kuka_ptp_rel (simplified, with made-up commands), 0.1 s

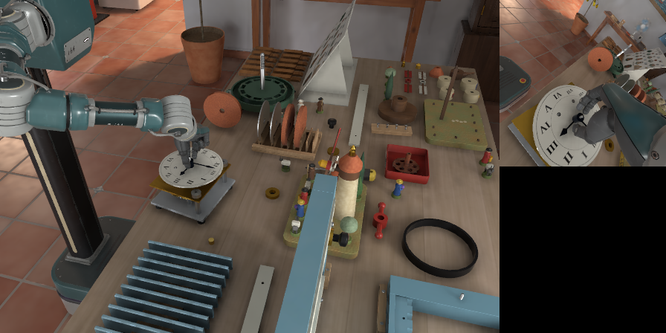R joints 89 56 -107 94 126 -59 -77, 492 -169 936, 0 0 -100, -15 99 0, 26, tips 15 26 125, 24 67 126, 6 67 125, -10 40 66, -21 39 59. Torso joints 734. Base. Camera 888 -1004 1622, -21 76 -62, 97 25 -2

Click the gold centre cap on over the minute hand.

PTP_REL {A1 0.35, A2 0.17, A3 0.16, A4 0.27, A5 -0.02, A6 -0.32, A7 0.36}
